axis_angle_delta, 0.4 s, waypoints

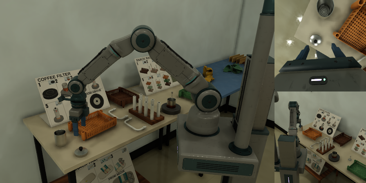R 635 71 906, 4 0 -100, -3 -100 0, 78. Base. Camera 239 986 1494, 12 -92 -38, -99 -14 1

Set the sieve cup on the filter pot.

position: 9.8 -2.4 0.0; rotation: -0.01 -0.88 -0.47 5.1
base: 0.0 0.0 0.0
